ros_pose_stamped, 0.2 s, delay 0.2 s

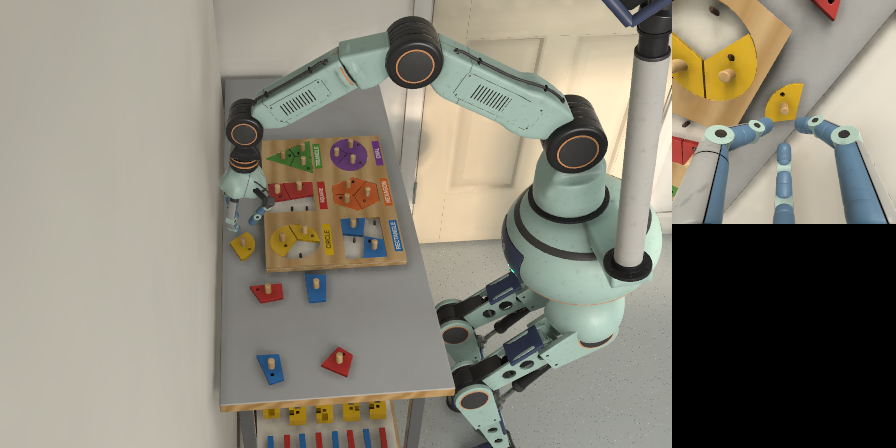R 626 -42 822, 10 0 -99, 99 7 10, 29, tips 0 -23 146, 20 11 147, -20 12 147. Base. Camera 549 1224 1952, -7 -74 -67, -100 9 1
pose: {position: {x: 0.6258, y: -0.0420, z: 0.8220}, orientation: {x: 0.679, y: 0.732, z: 0.034, w: 0.038}}
gripper: {position: 0.0294}
thumb: {thumb_x: 0.0000, thumb_y: -0.0226, thumb_z: 0.1465}
index: {index_x: 0.0196, index_y: 0.0113, index_z: 0.1467}
middle: {middle_x: -0.0198, middle_y: 0.0115, middle_z: 0.1466}
base: {forward: 0.0000, left: 0.0000, turn_left: 0.000}

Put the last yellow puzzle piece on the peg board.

pose: {position: {x: 0.6232, y: -0.0327, z: 0.7878}, orientation: {x: 0.679, y: 0.732, z: 0.037, w: 0.041}}
gripper: {position: 0.0211}
thumb: {thumb_x: 0.0000, thumb_y: -0.0196, thumb_z: 0.1455}
index: {index_x: 0.0157, index_y: 0.0083, index_z: 0.1447}
middle: {middle_x: -0.0158, middle_y: 0.0086, middle_z: 0.1446}
base: {forward: 0.0001, left: -0.0001, turn_left: 0.000}
